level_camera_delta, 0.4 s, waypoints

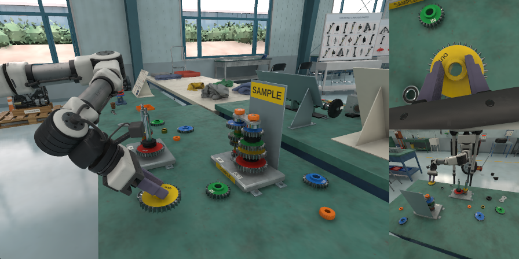R -88 287 409, 64 72 27, 39 -1 -92, 33. Base. Camera 389, -1 35 94, 100 3 0

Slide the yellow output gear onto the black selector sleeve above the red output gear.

R467418625500498500490 B500500500
